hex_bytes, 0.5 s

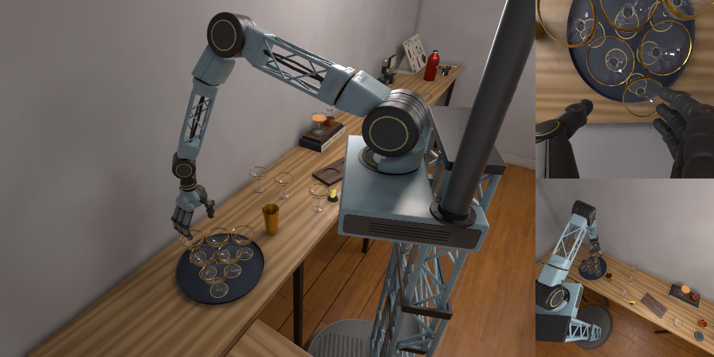R -323 901 987, 0 100 0, -66 0 -75, 108, tips 0 -66 176, 30 64 178, 0 65 178, -30 64 178. Camera 1072, -3 58 82, 100 5 0

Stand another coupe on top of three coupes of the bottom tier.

83A1FE7977FC7FB9354B3800800800800800800800800800800800800
